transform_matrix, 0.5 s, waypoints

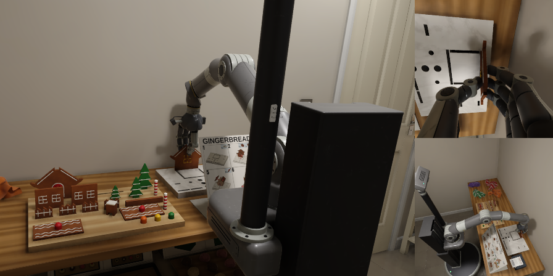R 813 12 119, 11 2 -99, 99 12 11, 2, tips 0 -13 176, 30 12 178, 0 12 178, -30 12 177. Base. Camera -630 497 594, 90 -36 -26, -35 -93 7
matrix: -0.118 0.987 0.111 0.813 0.993 0.116 0.020 0.012 0.007 0.112 -0.994 0.119; gripper: 0.002; thumb: 0.000 -0.013 0.176; index: 0.030 0.012 0.178; middle: 0.000 0.012 0.178; ring: -0.030 0.012 0.177
base: 0.000 0.000 0.000

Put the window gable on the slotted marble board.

matrix: -0.127 0.986 0.112 0.813 0.992 0.126 0.013 0.012 -0.001 0.112 -0.994 0.113; gripper: 0.000; thumb: 0.000 -0.012 0.175; index: 0.030 0.011 0.178; middle: 0.000 0.011 0.178
base: 0.000 0.000 0.001
